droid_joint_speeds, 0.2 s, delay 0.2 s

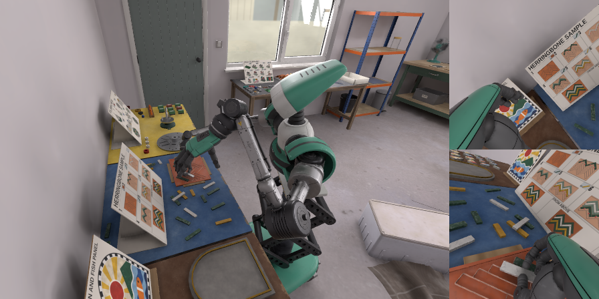R joints 68 38 -67 71 111 -62 -44, 554 -101 24, -24 25 -94, 43 89 13, 3, tips 18 33 107, 18 57 108, 7 45 63, -10 43 55, -22 42 51. L joints 93 64 -35 112 74 -115 44, 445 318 404, 0 0 -100, -98 -19 0, 96, tips 15 12 123, 21 -106 124, 4 -106 125, -13 -107 122, -28 -104 102. Torso joints 225. Base. Camera 383 881 837, -2 -84 -55, -100 1 3

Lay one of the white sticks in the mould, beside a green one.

[0.10, -0.51, 0.05, -0.96, 0.30, -0.61, -0.09, 1.00, 0.000, 0.000, 0.000, 0.000, 0.000, 0.000, 0.000, 0.000, 0.000, 0.000, 0.000, 0.000, 0.000, 0.000, 0.000, 0.00, 0.00, 0.00, 0.01, 0.01, -0.01, 0.01, 0.00, 0.000, 0.000, 0.000, 0.000, 0.000, 0.000, 0.000, 0.000, 0.000, 0.000, 0.000, 0.000, 0.000, 0.000, 0.000, 0.000, 0.000, 0.000, 0.00]
